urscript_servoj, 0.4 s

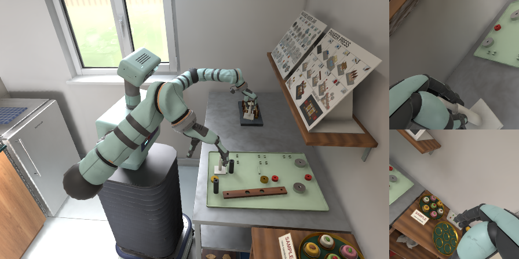R joints 113 92 -58 100 137 -118 77, 455 -326 437, 0 0 -100, 100 0 0, 81, tips 13 -10 103, 18 89 104, 3 90 105. L joints 38 88 -17 104 99 -80 52, 518 420 185, 0 0 -100, -100 -2 0, 6, tips 13 -30 104, 20 -52 106, 4 -47 104. Torso joints 232. Base. Camera 580 -806 874, -25 78 -57, 96 28 -4
servoj([1.9797, 1.6035, -1.0173, 1.7424, 2.3846, -2.0551, 1.3376]) # right
rq_move(0) # right
set_thumb([0.013, -0.010, 0.103]) # right
set_index([0.018, 0.089, 0.104]) # right
set_middle([0.003, 0.090, 0.105]) # right
servoj([0.6685, 1.5430, -0.3018, 1.8117, 1.7288, -1.3949, 0.9003]) # left
rq_move(235) # left
set_thumb([0.013, -0.030, 0.104]) # left
set_index([0.020, -0.052, 0.106]) # left
set_middle([0.004, -0.047, 0.104]) # left
set_torso([0.232])
set_base([0.000, 0.000, 0.0000])

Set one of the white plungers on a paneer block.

servoj([1.9804, 1.6026, -1.0177, 1.7418, 2.3844, -2.0563, 1.3381]) # right
servoj([0.5580, 1.6431, -0.2001, 1.5591, 1.8858, -1.3391, 0.6172]) # left
rq_move(255) # left
set_thumb([0.015, -0.048, 0.097]) # left
set_index([0.018, -0.039, 0.101]) # left
set_middle([0.004, -0.041, 0.102]) # left
set_base([0.000, 0.000, -0.0002])
